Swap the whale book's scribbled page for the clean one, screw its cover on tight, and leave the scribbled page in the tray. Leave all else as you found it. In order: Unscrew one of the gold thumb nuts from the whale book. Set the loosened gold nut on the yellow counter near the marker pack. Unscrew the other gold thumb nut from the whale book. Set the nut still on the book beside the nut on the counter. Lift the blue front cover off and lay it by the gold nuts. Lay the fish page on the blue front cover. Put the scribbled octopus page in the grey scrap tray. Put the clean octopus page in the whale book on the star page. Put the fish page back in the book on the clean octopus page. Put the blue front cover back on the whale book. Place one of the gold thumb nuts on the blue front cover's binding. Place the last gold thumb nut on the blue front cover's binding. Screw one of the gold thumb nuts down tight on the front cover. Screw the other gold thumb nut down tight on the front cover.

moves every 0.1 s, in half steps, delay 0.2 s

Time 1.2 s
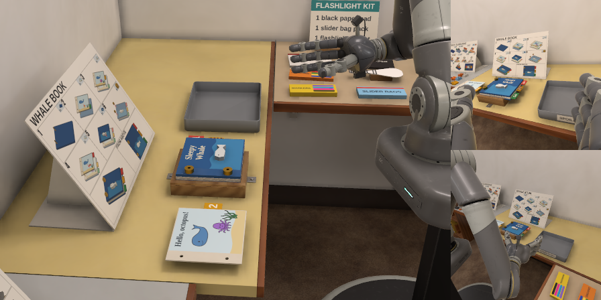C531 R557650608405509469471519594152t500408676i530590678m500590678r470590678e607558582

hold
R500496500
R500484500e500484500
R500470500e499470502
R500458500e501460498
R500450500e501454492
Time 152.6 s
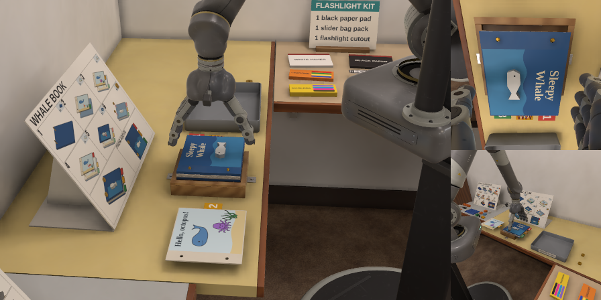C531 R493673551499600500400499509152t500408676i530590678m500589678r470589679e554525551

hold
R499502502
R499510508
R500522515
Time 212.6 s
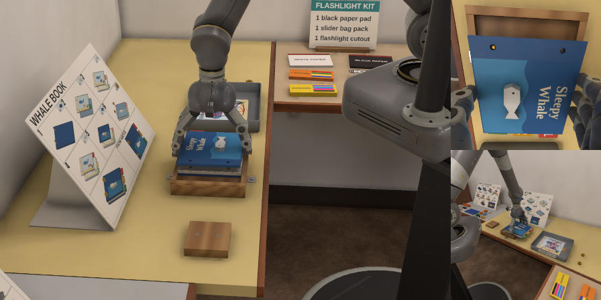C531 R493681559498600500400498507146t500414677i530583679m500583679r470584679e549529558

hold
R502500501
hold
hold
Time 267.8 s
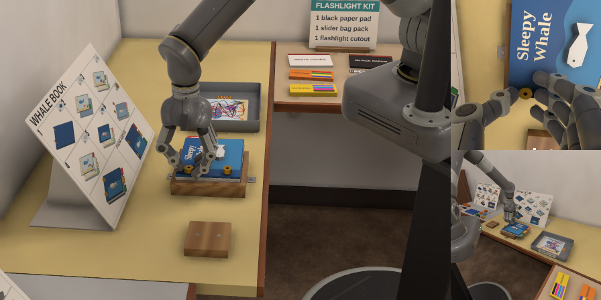C531 R481679535500600500600500503023t500477676i530519677m500523678r470519677e547541508

R499496502500390500500i500502501r500503501
R499498502500388500500t500499500
R500500500500386500500i500502501r500502501
R500500500500386500500
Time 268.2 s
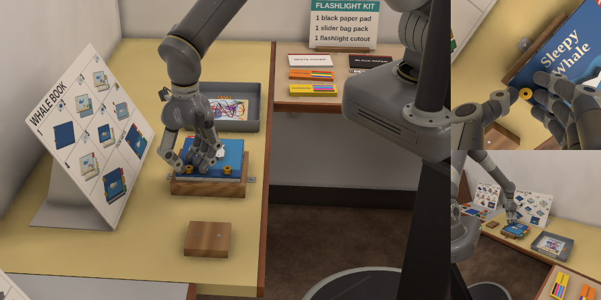C531 R481679535500600500567500575023t500476676i530521677m500523678r470521678e546537518

R499498502500388500500i500501500r500501500
R497498501500388500500
R498500499500388500500i500501500
R498500499500388500500
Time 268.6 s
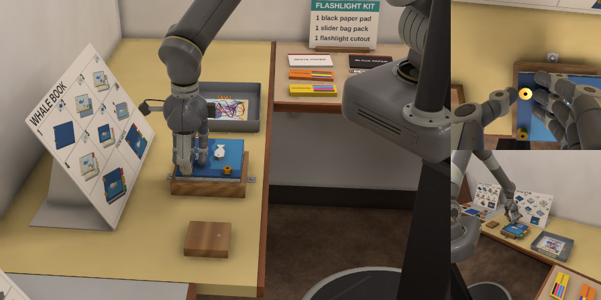C531 R481679535500600500495500600023t500476676i530522678m500523678r470522678e545535526

R500500500501388498500
R500500500501388498500
R501500498498388499500
R501500498498388499500
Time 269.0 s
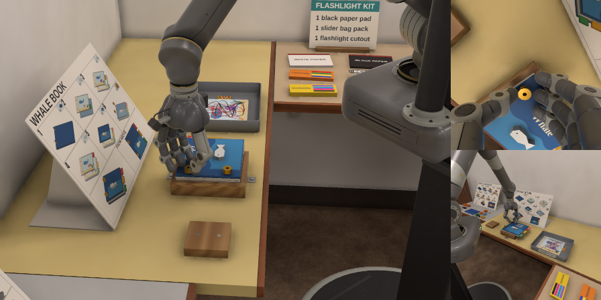C531 R480679535500600501420499560023t500476676i530522678m500523678r470522678e544534536

R502500501500388500500
R500500500500388500500
R501500498500388500500
R501500498500388500500
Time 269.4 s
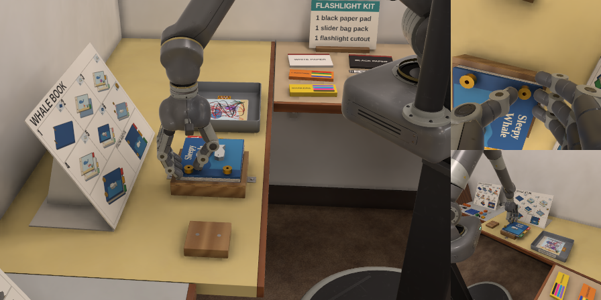C531 R480679534500600500406500466023t500476676i530522678m500523678r470522678e543534549

R503500499500388500500
R502500501501388498500
R502500501501388498500
R500500500500388500500
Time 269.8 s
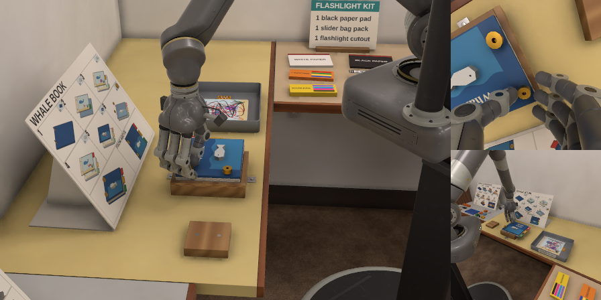C531 R480679534500600500456500410024t500475676i530522678m500523678r470522678e543535555

R502502501498390499500e497510531
R502504501498392499500t500505500i500496500m500495500r500496500
R501502498500394500500
R502500501500400500500t500501500i500499500m500499500r500499500
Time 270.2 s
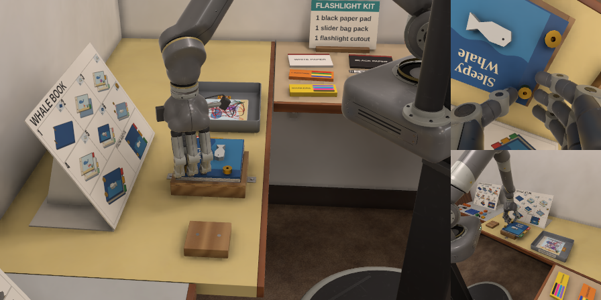C531 R481679534500600500549500413022t500476676i530522678m500522678r470522678e541538565

R502500501500438500500t500501499m500500499
Rt500504498i500500499m500499499r500500499
Rt500507497i500498499m500496498r500498499
Rm500497499
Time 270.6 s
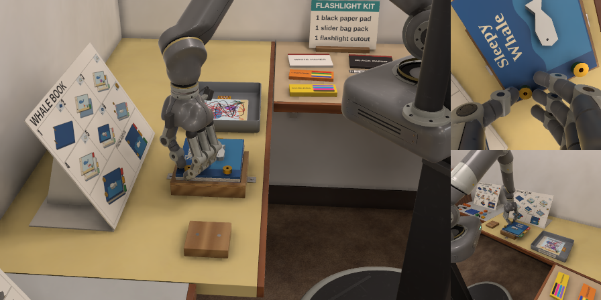C531 R481679535500600500584500446019t500478676i530520678m500520678r470520678e541540570

R500500500500508500500t500503499i500499500r500499500
R501500498500546500500t500501500i500500501m500499500r500500501
R501500498500588500500
R501500498500604500500t500502500m500498500
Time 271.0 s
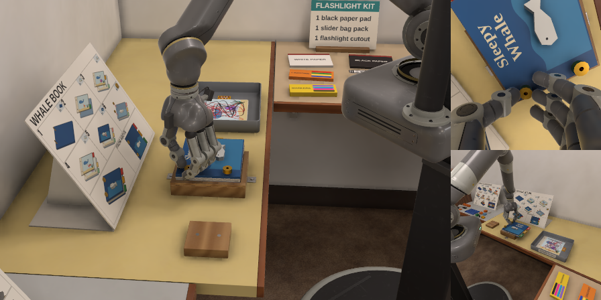C531 R481679534500600500574500433017t500479675i530519677m500519678r470519677e541540568

R501500498500608500500t500504498i500499499r500499499
R500500500500610500500t500506498m500497499
R501500498500612500500i500498499r500498499
R501500498500614500500t500503499i500501500m500499499r500501500
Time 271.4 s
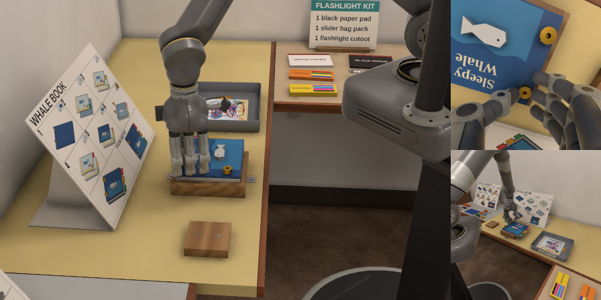C531 R480679534500600500512500401017t500479675i530518677m500519678r470518677e542538563

R501500498500614500500m500499500
R501500498500612500500
R501500498500612500500
R499502497500614500500
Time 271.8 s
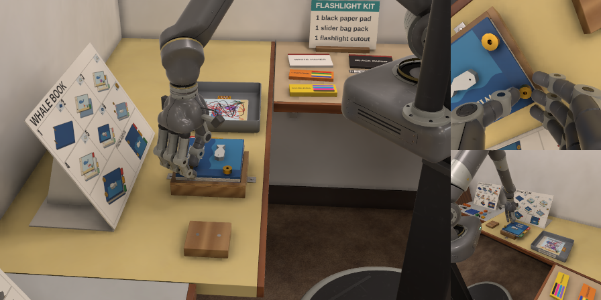C531 R480679535500600500431500428016t500479675i530518677m500519678r470518677e542535554

R499502497499614502500
R498500499499614502500
R498500499500612500500
R498500499500612500500
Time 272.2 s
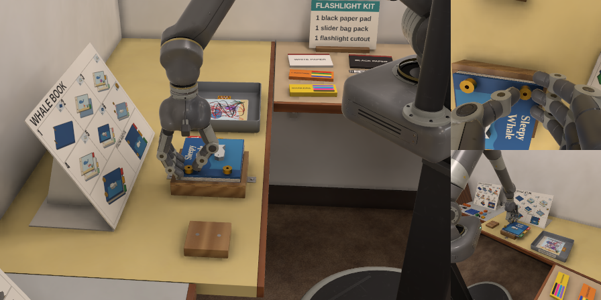C531 R480679535500600500400500507016t500479675i530519677m500519678r470519677e543534545

R500500500500614500500
R500500500500614500500t500502500m500498499
R501502503502612501500
R502502501502612501500m500497499
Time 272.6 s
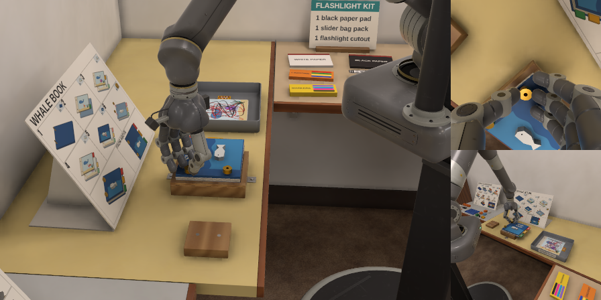C531 R480679535501600500442501582016t500480675i530519677m500519678r470519677e544534536

R502500501500612500500i500499500r500499500
R502500501500614500500e506510446
R503502499502612501500
R503502499502612501500t500502499
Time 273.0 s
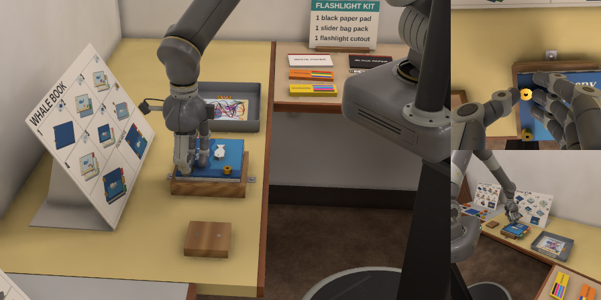C531 R480679535500600499537500593016t500480675i530518677m500519678r470518677e545536523

R503502499500612500500
R501502498500612500500t500501500m500499500
R501500498500610500500t500499500i500501500m500501500r500501500
R501500498500574500500t500498500i500502500m500502500r500502500
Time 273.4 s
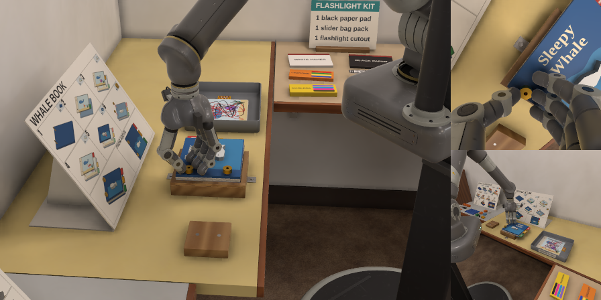C531 R481679535500600500595500531016t500480675i530518677m500519678r470518677e546540511

R500502500500526500500t500498500m500502500
hold
hold
R500498500500450500500
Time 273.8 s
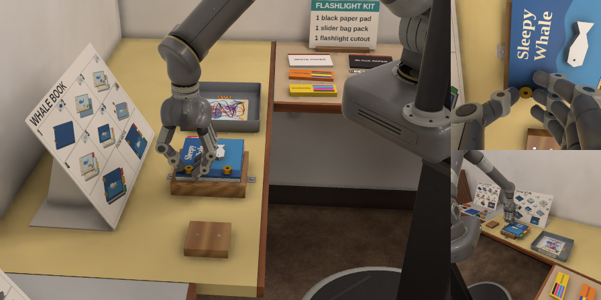C531 R481679534500600500600500498019t500478675i530520677m500521678r470519677e547542507

R501496503500402500500
R500496504500388500500m500501500r500501500
R499498502500388500500t500499501i500502501r500502501
R498498499500388500500
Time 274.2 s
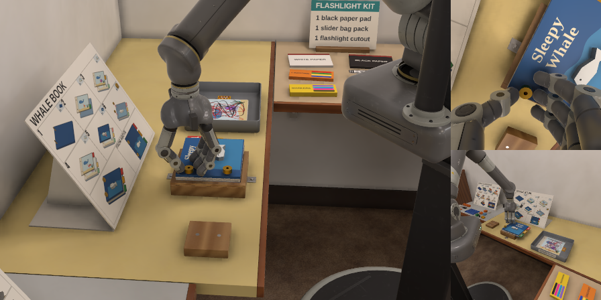C531 R481679535500600500589500545020t500478675i530520677m500521678r470520677e546539512

R500498500500386500500t500498501
R499500502500386500500i500501500r500501500
R497500501500388500500t500499500i500501500
R498500499500388500500r500501500
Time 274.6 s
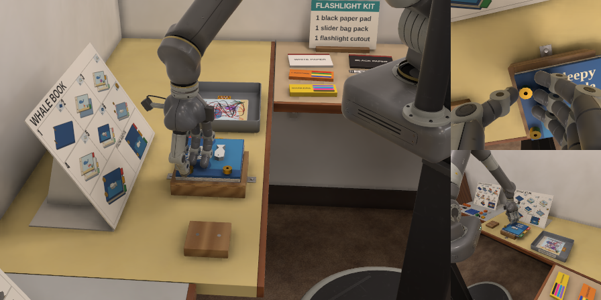C531 R481679535500600500522500598022t500476676i530521678m500522678r470521678e545536523

R500500500500388500500
R500498500498388499500
R500498500498388499500
R500500500500388500500
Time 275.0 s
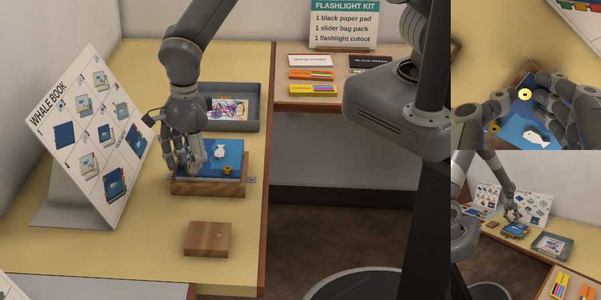C531 R480679535500600500439500579023t500476676i530522678m500522678r470522678e544534533

R501500498500388500500
R501500498500388500500
R500500500500388500500
R503500499500388500500
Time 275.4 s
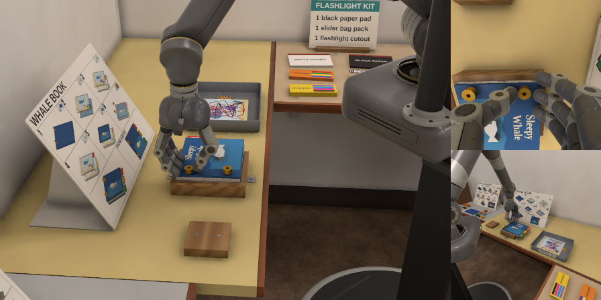C531 R480678534500600500400500503023t500476676i530522678m500522678r470522678e543534543

R501500498500388500500
R500500500501388498500
R500500500501388498500
R503502499500388500500
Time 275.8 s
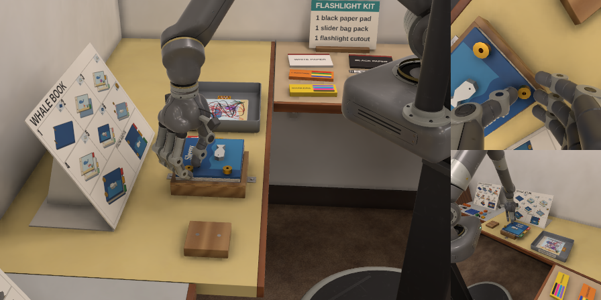C531 R480679534499600500434500425023t500476676i530522678m500522678r470522678e543535553

R503500499500390500500
R502500501500390500500
R502504501498392499500t500503500i500497500m500497500r500497500
R502504501500394500500t500505500i500495500m500495500r500495500
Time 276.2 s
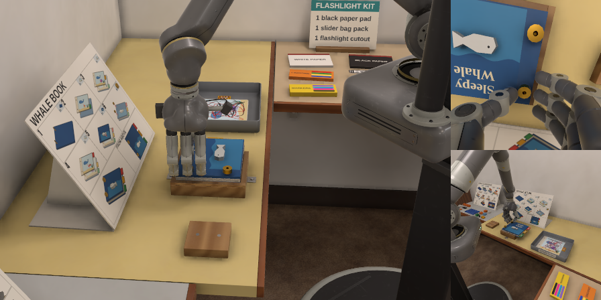C531 R480679534500600500526500403023t500476676i530522678m500522678r470522678e542538564

R500500500500396500500t500501500i500501500m500499500r500501500
R501500498500430500500t500504498i500498499m500498499r500499499
R500500500500474500500t500507497i500498499m500497499r500498499
Rt500509497i500496499r500496499
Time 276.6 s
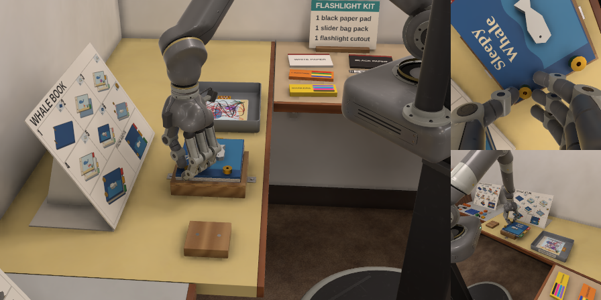C531 R481679534500600500583500444018t500478676i530520678m500520678r470521678e541541571

Rm500496499
R502500501500504500500t500502499i500500501m500498499r500499500
R503500499500538500500t500501500i500501500r500501500e502492481
R503502499500582500500
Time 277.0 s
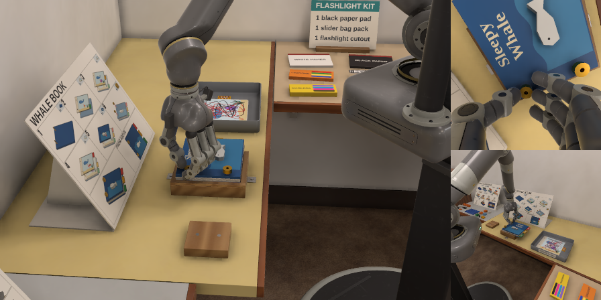C531 R480679534500600500584500445015t500481675i530517677m500519678r470517677e541541571

R501500498500604500500t500503500
R500500500500608500500
R500502500498610499500t500504499r500499500
R501502498498612499500i500499500
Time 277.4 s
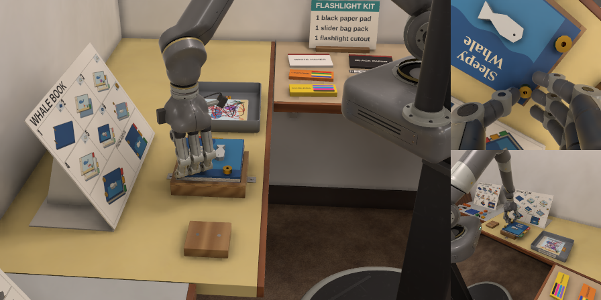C531 R480679534500600500527501404015t500480675i530518677m500518677r470518677e542538563

R501502498500612500500
R502502496500612500500
R502500496500614500500
R499502497500614500500m500499500
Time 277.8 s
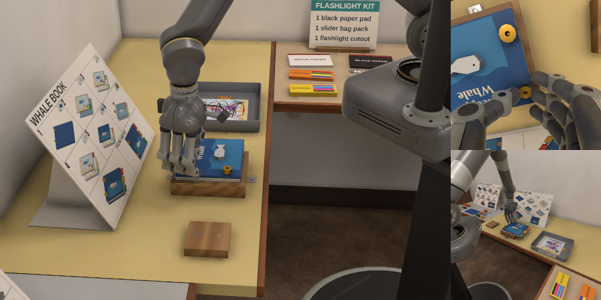C531 R480679535500600500453500412015t500480675i530517677m500518677r470517677e542536557

R499502497500614500500
R499500497497614501500
R499502497499612502500
R498502499500612500500
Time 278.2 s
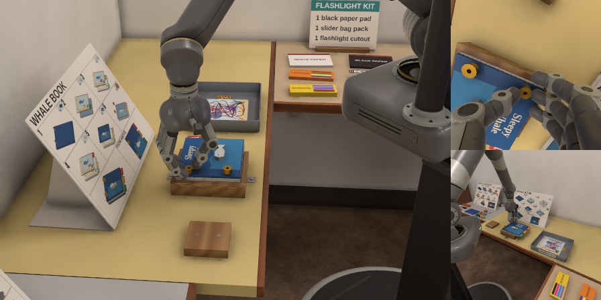C531 R480679535500600500402500480015t500480675i530517677m500518677r470517677e543535548

R498500499500614500500
R497500501500614500500m500498500e503500449
R498500499501614503500
R498502499502612501500
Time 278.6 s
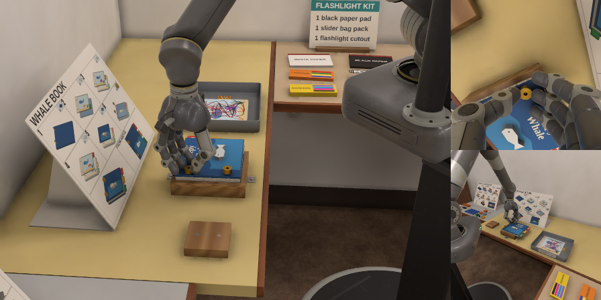C531 R481679535501600500429501570015t500480675i530517677m500519678r470517677e544534537

R499502502500612500500m500497499
R501502503500612500500
R502502501500582500500
R502502501502536501500
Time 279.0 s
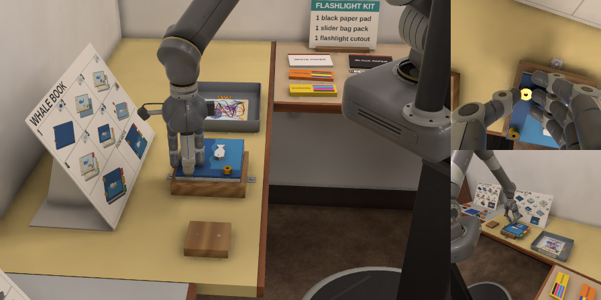C531 R480679535500600500508500600015t500481675i530517677m500519678r470517677e545535526

hold
hold
R502502501500546500500
R502502501500588500500
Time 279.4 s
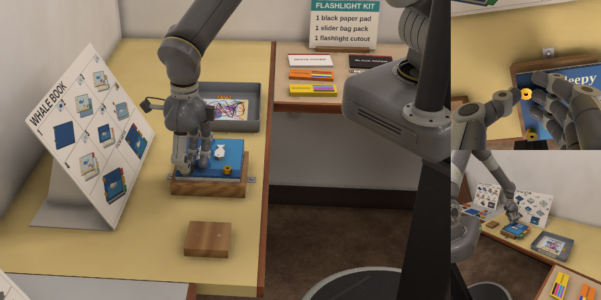C531 R480679535500600500525500597015t500481675i530517677m500519678r470517677e545536524

R503502499500564500500
hold
hold
hold
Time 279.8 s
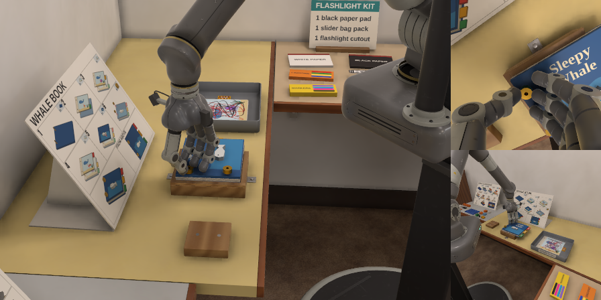C531 R481679535500600500563500578015t500481675i530517677m500519678r470517677e546537519

R503504499500548500500
R503504499500590500500
R501502498500564500500
hold
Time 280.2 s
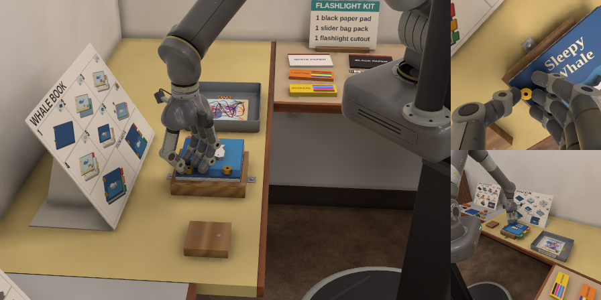C531 R481679535499600500580500559015t500481675i530517677m500519678r470517677e546537517

hold
R501502498501500498500
hold
hold
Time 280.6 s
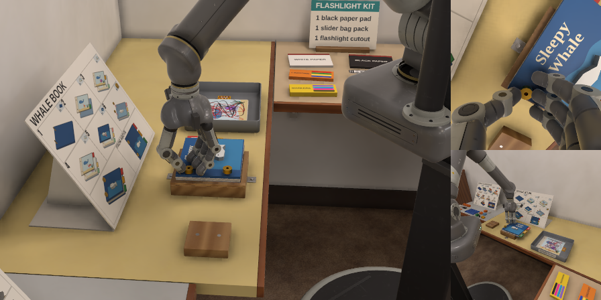C531 R481679535500600500590500543015t500481675i530517677m500519678r470517677e546539513

R503502499500548500500
R503502499500590500500
R502502496500564500500
hold
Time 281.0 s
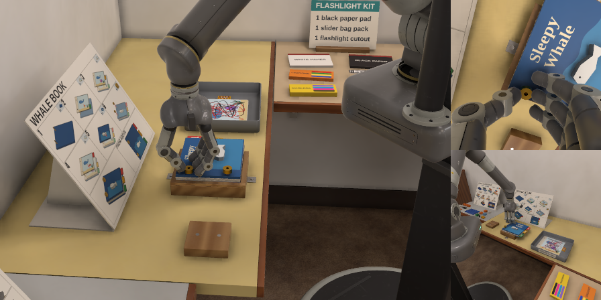C531 R481679535500600500599500510014t500481675i530517677m500519678r470517677e547541508

hold
R502502501500500500500
R502502501500508500500
R502502501500548500500
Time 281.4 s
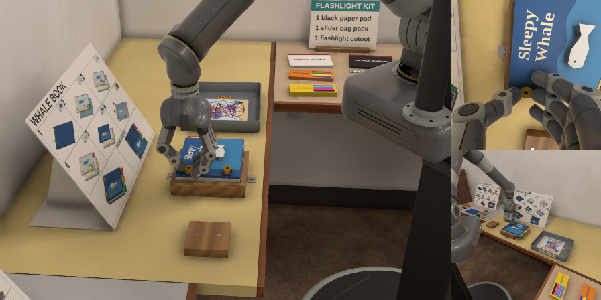C531 R481679534500600500600500501014t500481675i530517677m500519678r470517677e547542507

R500504500500584500500m500497499
R501504498500560500500
R501502498500520500500
R502502501498504499500
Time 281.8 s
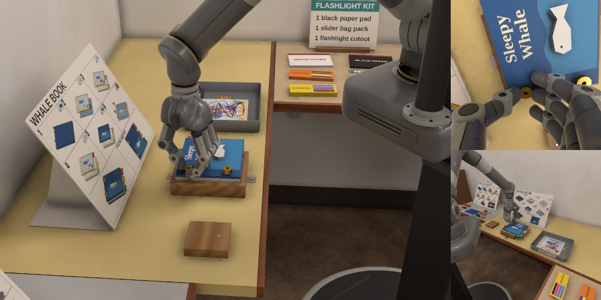C531 R481679534500600500592501462014t500481675i530517677m500519678r470517677e547544502

hold
hold
R502502501501520498500
R500504500501542498500
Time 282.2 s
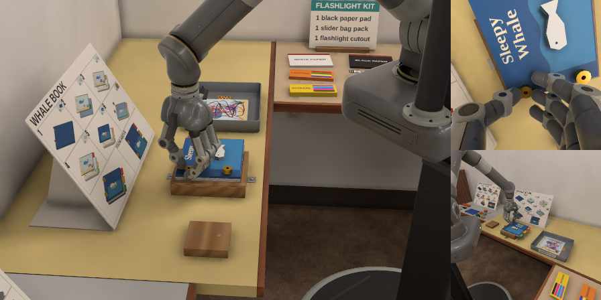C531 R481679534500600500591500458014t500481675i530517677m500519678r470517677e548545501

R501504498500548500500
R504504502500548500500e507546444
R504504502500540500500e509566425
R502502496500520500500
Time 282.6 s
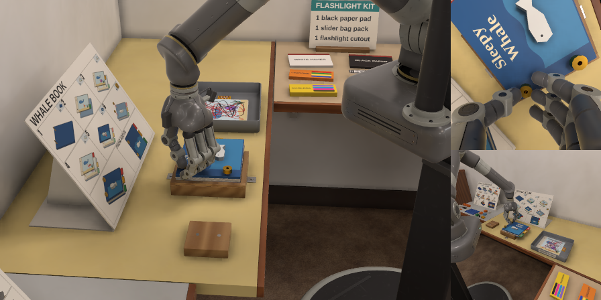C531 R480679534500600500574500433014t500481675i530517677m500518677r470517677e548547498

hold
hold
hold
Rt500501500m500499500
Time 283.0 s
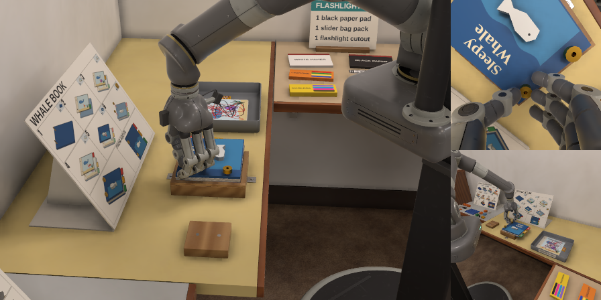C531 R481679534499600500564500423014t500481675i530517677m500518677r470517677e549555488

Rt500501500m500499500
Rt500499500i500502500m500501500r500502500
Rt500497500i500503500m500503500r500503500
Rt500496500i500504500m500504500r500504500
hold
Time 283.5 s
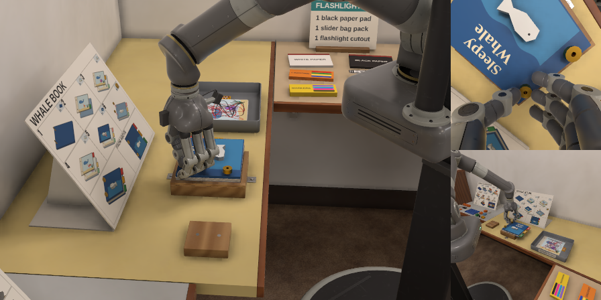C531 R481679534499600500564500423015t500480675i530517677m500518678r470518677e549555488

Rt500497500
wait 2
Ri500501500m500501500r500501500
Rt500499500i500502500
Ri500502501r500502501
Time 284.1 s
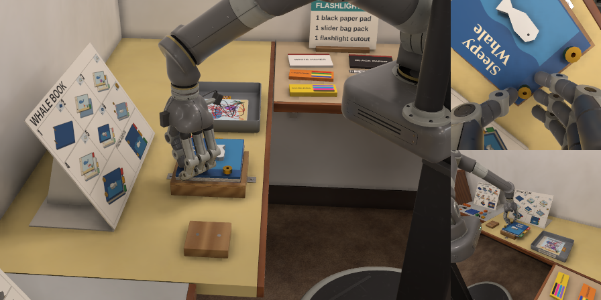C531 R481679534500600500565500424024t500475675i530523677m500523678r470522677e549556488

Ri500502501m500501501
R500498500500478500500t500501500m500500501
R501496503500432500500t500504499i500499500m500498500r500499500
R501496503500398500500t500501500i500499500m500499499r500499500
R501496503500388500500m500499500
R500498500500388500500t500499501
